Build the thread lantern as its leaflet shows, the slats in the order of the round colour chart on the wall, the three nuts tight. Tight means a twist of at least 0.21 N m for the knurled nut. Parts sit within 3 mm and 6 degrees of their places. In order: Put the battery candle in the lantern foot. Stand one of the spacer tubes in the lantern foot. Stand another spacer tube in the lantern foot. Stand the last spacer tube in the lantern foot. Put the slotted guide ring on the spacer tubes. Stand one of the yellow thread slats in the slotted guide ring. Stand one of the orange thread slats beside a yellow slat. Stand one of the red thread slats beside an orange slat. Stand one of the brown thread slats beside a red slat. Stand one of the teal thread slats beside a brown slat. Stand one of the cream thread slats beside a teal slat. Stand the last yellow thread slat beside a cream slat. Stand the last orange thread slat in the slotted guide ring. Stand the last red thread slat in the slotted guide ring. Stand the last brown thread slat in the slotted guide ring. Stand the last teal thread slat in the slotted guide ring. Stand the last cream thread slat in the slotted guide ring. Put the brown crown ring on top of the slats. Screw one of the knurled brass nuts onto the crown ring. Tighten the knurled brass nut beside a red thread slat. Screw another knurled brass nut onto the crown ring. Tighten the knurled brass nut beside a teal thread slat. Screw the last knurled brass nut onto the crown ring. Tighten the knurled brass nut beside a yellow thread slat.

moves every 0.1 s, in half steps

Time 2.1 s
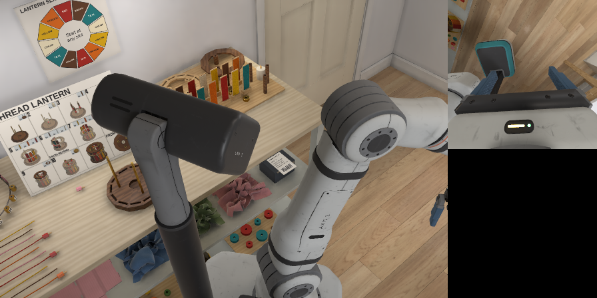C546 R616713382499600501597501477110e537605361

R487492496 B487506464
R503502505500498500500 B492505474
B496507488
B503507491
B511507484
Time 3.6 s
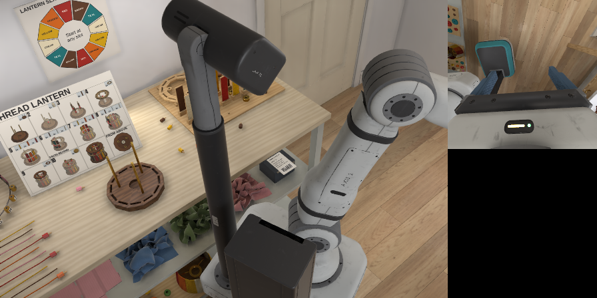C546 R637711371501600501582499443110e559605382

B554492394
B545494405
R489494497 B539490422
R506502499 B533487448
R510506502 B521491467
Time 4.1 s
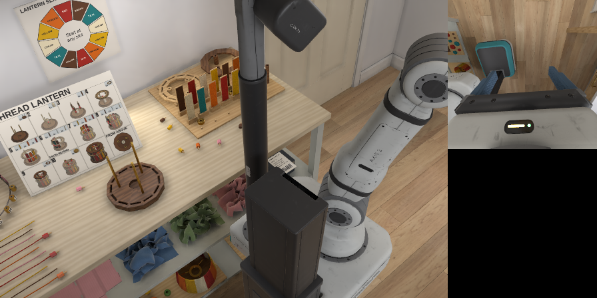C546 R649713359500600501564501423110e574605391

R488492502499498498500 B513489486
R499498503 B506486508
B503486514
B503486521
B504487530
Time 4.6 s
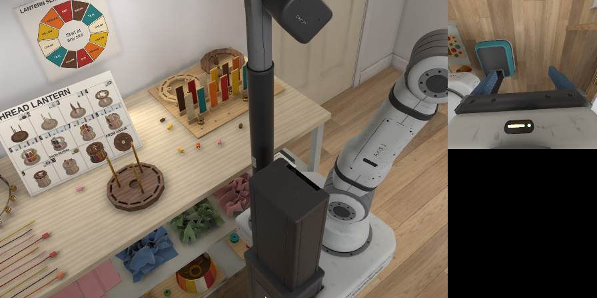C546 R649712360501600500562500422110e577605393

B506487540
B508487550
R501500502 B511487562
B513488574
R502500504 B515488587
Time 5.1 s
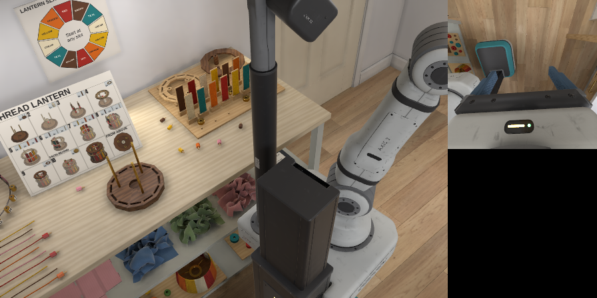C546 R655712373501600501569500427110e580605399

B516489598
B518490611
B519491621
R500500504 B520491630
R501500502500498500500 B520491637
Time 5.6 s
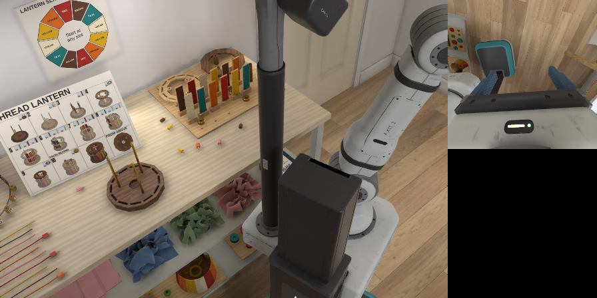C546 R664712403501600500582500443110e585605413

B522494642
B522495648
B519493651
B521498648
B524503640
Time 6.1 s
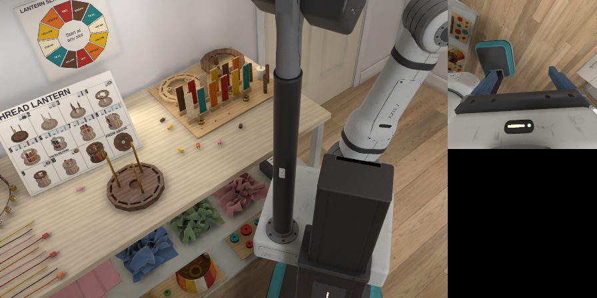C546 R664712449500600502596500473110e585605435

R491498514 B521498633
B522499632
B524506622
B523503621
B522501620
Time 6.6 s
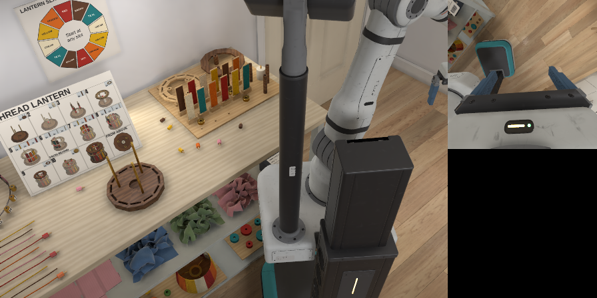C546 R647712496501600500600499508110e580605453

B526508609
B524506603
B521502597
R518502491 B522506590
R490498503 B520508581
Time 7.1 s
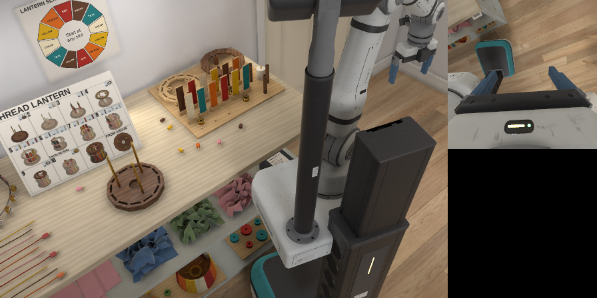C546 R623712528499600501593500536110e568605469

B515503572
R517504494 B514506566
R500500500500502500500 B513509553
B509506546
R510500497 B507507539
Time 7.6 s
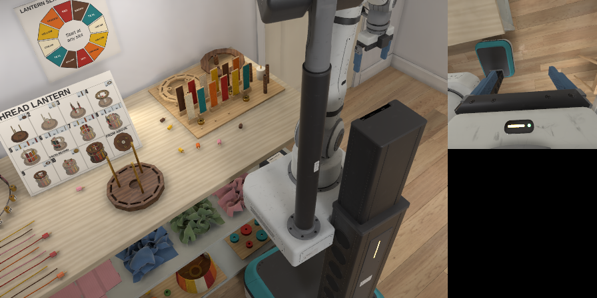C546 R601712546500600501586499552110e560605478

B506509528
B504508521
hold
R508500498
hold
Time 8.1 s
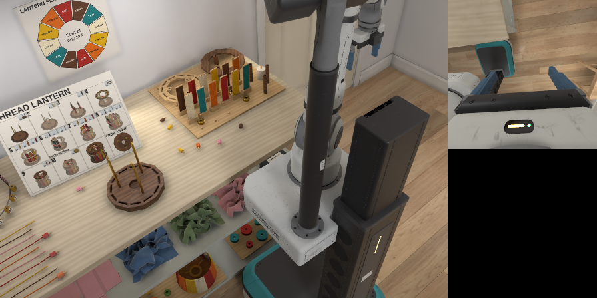C546 R596712550500600501583500556110e557605480

R500500500
hold
hold
hold
hold
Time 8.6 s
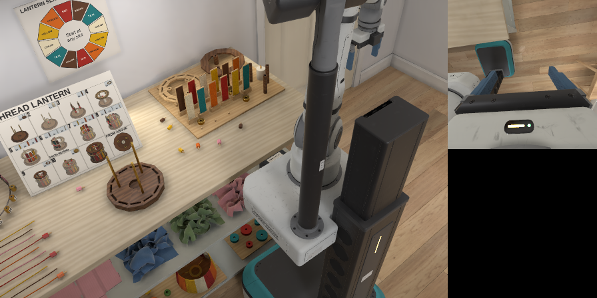C546 R596712550500600501583500556110e557605480

R496486505500500500460 B500500500
R486474512500500500460
R458468533500498500460
R430474552500496500460
R411484568500492500460
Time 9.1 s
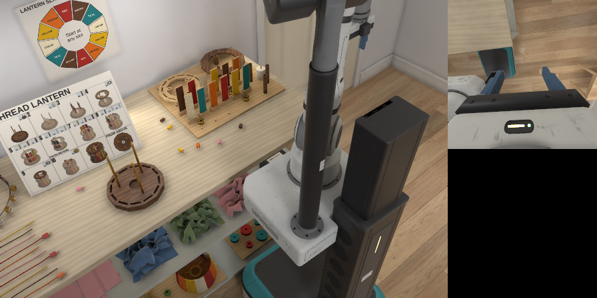C546 R586706557500600501582500557078e555605480

R407492573501490502465
R405498574501488502500
R404500575502488504500
R402502576502488504500
R404502576502490504500
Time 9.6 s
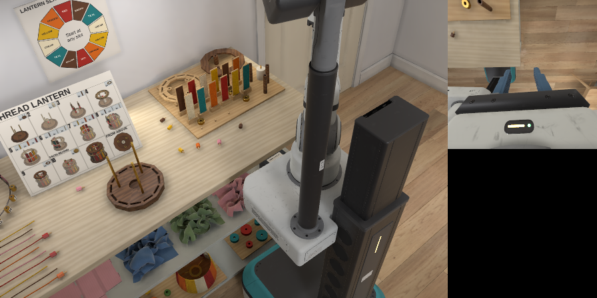C546 R562706576499600501576500565047e550608490

R405502574501490502500
R405502574503488501500
R404506575503488501500
R404510575502488504500
R405518574502486504500
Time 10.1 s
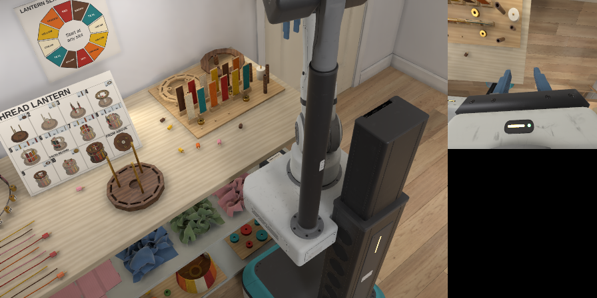C546 R538707594497600502569501572047e544614505

R407524573504486503500
R411536571503486501500
R415550566501486502500
R430570556501488502500
R448582543502492504500
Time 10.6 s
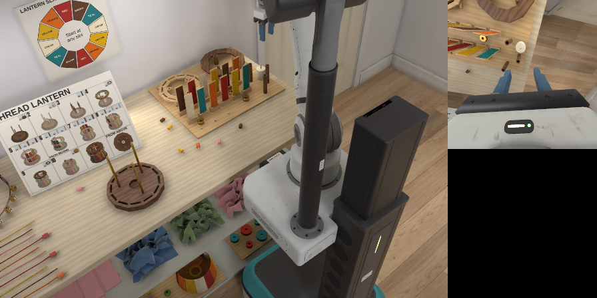C546 R517719610496600502560501580047e535626522

R470572525
R488554508503498501500
R498528501
hold
hold
hold
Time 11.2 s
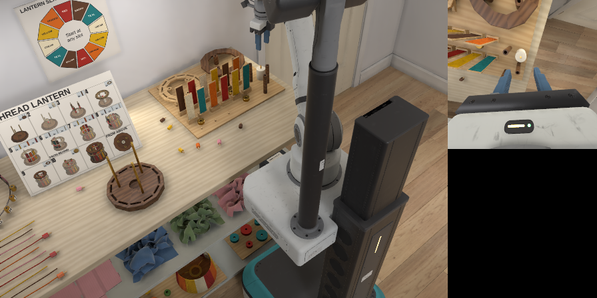C546 R514729612496600503559500581047e532631527

hold
hold
R497512499
R494528497
R492554497
R492574497499498503500
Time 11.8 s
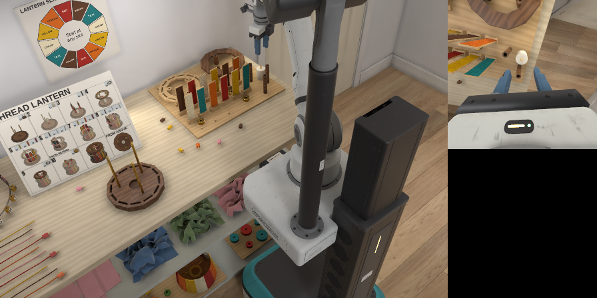C546 R513736612496600503559500581047e531633529

R496590497
R499592498
R500580500
R499564498
R500546500
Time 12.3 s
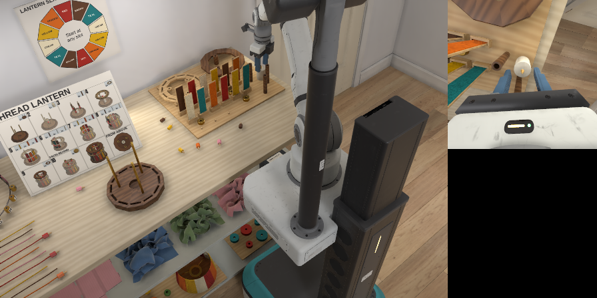C546 R513756611495600503559501581047e530641536

R501534497
R500520500
hold
hold
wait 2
R500498500500500500460
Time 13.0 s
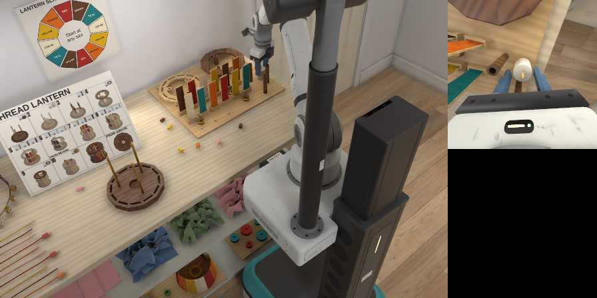C546 R513759611495600503559501581047e530644538

R502498499500500500460
R500500500502500499460
R500500500500500500462
R500498500
R500482500
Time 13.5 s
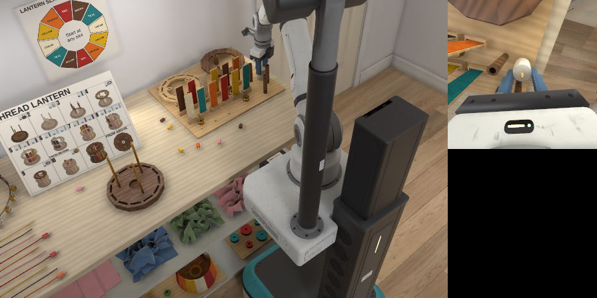C546 R513759611495600503559501581037e530644538

R500460500
R500426500
R499400498
R495382494
R486382482499502498500
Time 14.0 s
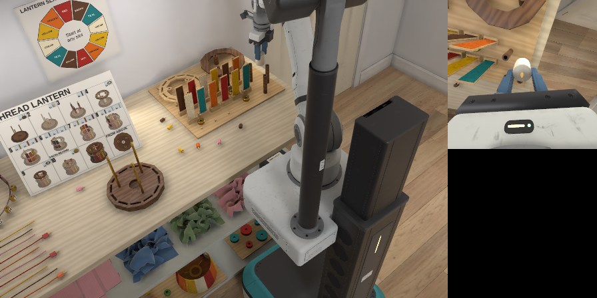C546 R512737611495600503559501581037e531635531

R471394466
R456408446500502500500
R441424429500504500500
R434436420500506500500
R426452414500506500500
